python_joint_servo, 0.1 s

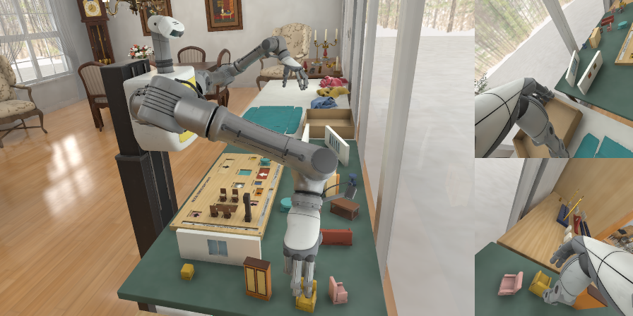R joints 92 75 -114 70 -100 78 -67, 619 -600 76, 0 0 -100, -14 -99 0, 55, tips 13 15 135, 26 87 135, 7 86 135, -11 43 72. L joints -6 81 34 115 99 -83 -8, 473 540 236, 0 0 -100, -87 50 0, 104, tips 9 10 133, 25 -112 135, 7 -113 135, -11 -113 131. Torso joints 638. Base. Camera 645 -1125 596, -26 87 -41, 96 25 -8
right.servo_j([1.599, 1.308, -1.991, 1.214, -1.741, 1.362, -1.170])
right.gripper.move(0.055)
right.move_thumb(0.013, 0.015, 0.135)
right.move_index(0.026, 0.087, 0.135)
right.move_middle(0.007, 0.086, 0.135)
right.move_ring(-0.011, 0.043, 0.072)
left.servo_j([-0.098, 1.414, 0.591, 2.003, 1.726, -1.444, -0.136])
left.gripper.move(0.104)
left.move_thumb(0.009, 0.010, 0.133)
left.move_index(0.025, -0.112, 0.135)
left.move_middle(0.007, -0.113, 0.135)
left.move_ring(-0.011, -0.113, 0.131)
torso.move(0.638)
base.move(0.000, 0.000, 0.000)

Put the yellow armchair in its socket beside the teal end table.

right.servo_j([1.592, 1.300, -1.991, 1.211, -1.741, 1.360, -1.175])
right.move_thumb(0.012, 0.015, 0.135)
right.move_middle(0.007, 0.086, 0.136)
left.servo_j([-0.097, 1.414, 0.590, 2.003, 1.726, -1.444, -0.136])
